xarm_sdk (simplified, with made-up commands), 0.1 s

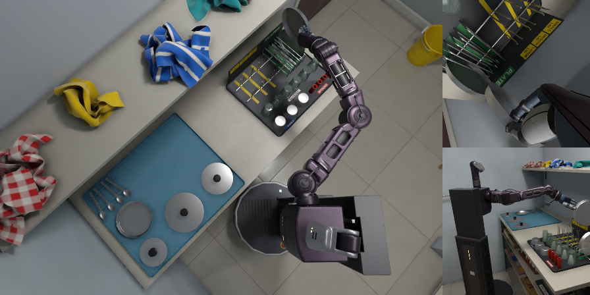R -25 -810 320, -36 -89 -29, 84 -17 -52, 0, tips 14 37 103, 18 46 106, 2 45 105, -11 46 102, -23 51 92. Base. Camera 360 -102 1290, -1 -21 -98, -100 1 0
arm.set_servo_cartesian([-24.7, -810.0, 319.8, -119.1, 53.3, 133.7])
arm.set_gripper_position(0)
arm.move_thumb(14.5, 36.9, 103.0)
arm.move_index(18.4, 45.8, 106.3)
arm.move_middle(2.0, 44.5, 105.3)
arm.move_ring(-11.0, 46.5, 101.8)
arm.move_little(-23.1, 50.6, 91.8)
base.move(0.0, 0.0, 0.0)

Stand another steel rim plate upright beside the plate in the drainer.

arm.set_servo_cartesian([-36.0, -824.1, 318.5, -115.4, 54.4, 136.0])
arm.set_gripper_position(4)
arm.move_thumb(16.6, 68.9, 82.0)
arm.move_index(14.9, 20.1, 92.0)
arm.move_middle(3.6, 35.4, 99.4)
arm.move_ring(-10.1, 41.2, 99.3)
arm.move_little(-23.2, 50.6, 91.8)
base.move(0.0, 0.1, 0.0)
